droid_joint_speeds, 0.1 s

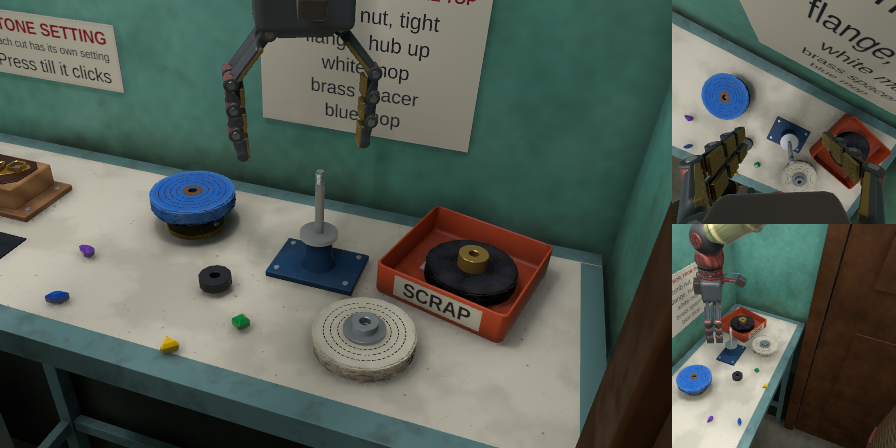R joints -8 38 19 66 0 56 -39, 752 102 135, 1 0 -100, 73 -69 1, 115. Torso joints 263. Camera 292 -268 424, 68 48 -55, 59 -81 3

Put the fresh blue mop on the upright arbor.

[-0.31, -0.04, 0.09, 0.10, 0.00, -0.16, 0.31, 0.13, 0.000]
